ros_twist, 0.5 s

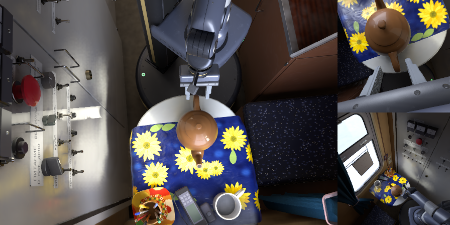R 194 -237 163, 23 -26 -94, -76 -65 0, 50. Camera 307 -480 1079, -16 15 -98, 77 63 -3

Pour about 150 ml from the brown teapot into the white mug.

twist: {linear: {x: 0.001, y: 0.000, z: -0.030}, angular: {x: 0.00, y: 0.00, z: -0.01}}
gripper: {position: 0.050}
